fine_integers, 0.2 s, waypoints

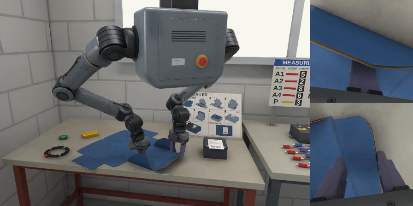R 153 -86 44, 6 4 -100, -83 -55 -7, 48. L 192 80 17, -1 -24 -97, 71 68 -18, 0. Base. Camera -825 394 599, 91 -33 -26, -34 -94 0
15298,-8593,4444,-27109,14566,-517,4832,19233,7997,1670,11781,27988,-3520,0,0,0,0

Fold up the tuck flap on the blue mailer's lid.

17929,-6721,5978,-26929,14605,-610,4525,18583,8210,476,11829,28084,-3560,0,9,7,6
